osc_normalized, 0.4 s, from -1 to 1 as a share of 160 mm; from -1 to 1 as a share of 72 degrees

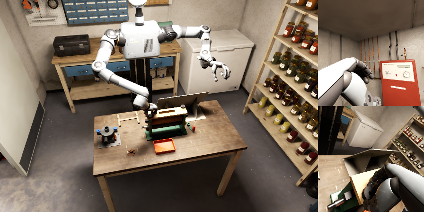R 524 -21 249, 1 -1 -100, -56 83 -2, 24, tips 16 25 123, 25 67 124, 6 65 123, -13 41 61. L 591 422 550, 81 -13 -58, -52 -62 -58, 45, tips 17 -16 123, 26 -77 125, 6 -77 125, -13 -40 67. Base. Camera 1579 -203 1288, -73 17 -66, 22 98 1

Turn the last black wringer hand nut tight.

[0.006, 0.003, -0.006, 0.001, -0.002, -0.529, 0.81, 0.004, 0.017, -0.006, -0.007, -0.011, -0.006, 0.000, -0.010, -0.006, 0.000, 0.006, -0.017, 0.000, 0.000, 0.000, 0.000, 0.000, 0.000, 0.06, 0.000, 0.000, 0.000, 0.000, 0.000, 0.000, 0.000, 0.000, 0.000, 0.000, 0.000, 0.000, 0.000, 0.000, 0.000]
